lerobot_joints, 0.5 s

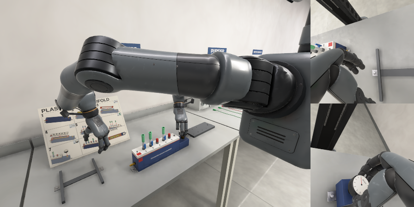R joints 77 28 -80 79 120 -78 -91, 481 49 89, 1 0 -100, -87 50 -1, 38, tips 15 21 123, 26 76 124, 6 74 124, -13 40 63. L joints 80 86 -110 65 -53 73 22, 527 515 133, 37 23 -90, 67 60 44, 72, tips 17 -2 124, 28 -91 125, 6 -91 125, -13 -41 67. Torso joints 727. Base. Camera -87 522 491, 84 -44 -30, -47 -88 -2
{"right_j1.pos": 77.4, "right_j2.pos": 27.5, "right_j3.pos": -79.7, "right_j4.pos": 79.0, "right_j5.pos": 120.0, "right_j6.pos": -77.5, "right_j7.pos": -91.1, "right_grip.pos": 39, "right_thumb_x.pos": 15.4, "right_thumb_y.pos": 20.8, "right_thumb_z.pos": 123.3, "right_index_x.pos": 26.2, "right_index_y.pos": 76.0, "right_index_z.pos": 124.3, "right_middle_x.pos": 5.6, "right_middle_y.pos": 73.6, "right_middle_z.pos": 124.3, "right_ring_x.pos": -13.2, "right_ring_y.pos": 40.3, "right_ring_z.pos": 62.8, "left_j1.pos": 79.5, "left_j2.pos": 85.6, "left_j3.pos": -110.1, "left_j4.pos": 64.7, "left_j5.pos": -52.5, "left_j6.pos": 73.1, "left_j7.pos": 22.2, "left_grip.pos": 75, "left_thumb_x.pos": 16.9, "left_thumb_y.pos": -2.2, "left_thumb_z.pos": 123.8, "left_index_x.pos": 27.6, "left_index_y.pos": -90.5, "left_index_z.pos": 124.9, "left_middle_x.pos": 5.6, "left_middle_y.pos": -90.6, "left_middle_z.pos": 124.8, "left_ring_x.pos": -13.1, "left_ring_y.pos": -40.6, "left_ring_z.pos": 66.5, "t1.pos": 726.9, "forward.pos": 0.0, "left.pos": 0.0, "turn_left.pos": 0.0}

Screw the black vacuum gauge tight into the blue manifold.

{"right_j1.pos": 80.1, "right_j2.pos": 45.4, "right_j3.pos": -93.2, "right_j4.pos": 106.8, "right_j5.pos": 99.4, "right_j6.pos": -34.3, "right_j7.pos": -28.1, "right_grip.pos": 23, "right_thumb_x.pos": 18.7, "right_thumb_y.pos": 41.4, "right_thumb_z.pos": 118.5, "right_index_x.pos": 25.3, "right_index_y.pos": 66.0, "right_index_z.pos": 122.5, "right_middle_x.pos": 5.6, "right_middle_y.pos": 63.4, "right_middle_z.pos": 121.5, "right_ring_x.pos": -13.2, "right_ring_y.pos": 40.8, "right_ring_z.pos": 58.6, "left_j1.pos": 78.8, "left_j2.pos": 85.1, "left_j3.pos": -110.2, "left_j4.pos": 64.4, "left_j5.pos": -52.2, "left_j6.pos": 72.3, "left_j7.pos": 21.9, "left_grip.pos": 75, "left_thumb_x.pos": 17.0, "left_thumb_y.pos": -2.3, "left_thumb_z.pos": 123.8, "left_index_x.pos": 27.7, "left_index_y.pos": -90.7, "left_index_z.pos": 124.9, "left_middle_x.pos": 5.6, "left_middle_y.pos": -90.8, "left_middle_z.pos": 124.8, "left_ring_x.pos": -13.3, "left_ring_y.pos": -40.6, "left_ring_z.pos": 66.6, "t1.pos": 734.0, "forward.pos": 0.0, "left.pos": 0.0, "turn_left.pos": 0.0}
